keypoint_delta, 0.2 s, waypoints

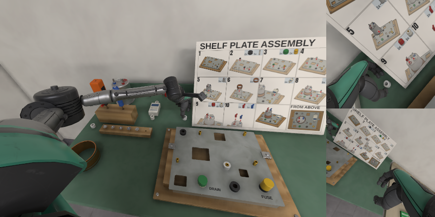R 482 160 30, 0 100 0, 25 0 97, 31, tips 15 24 124, 24 70 126, 6 70 125, -10 40 66, -22 39 59. L 70 446 499, 1 100 0, -42 1 -91, 36, tips 15 -21 125, 24 -72 126, 7 -73 126, -10 -41 66, -21 -39 60. Base. Head 34 33. Camera 492, -5 64 77, 100 8 0

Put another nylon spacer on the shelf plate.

R501500500500500500500500500t500500500i500501500m500500500r500500500l500500500 L500500500502500504498500496t500500500i500500500l500500500 B500500500
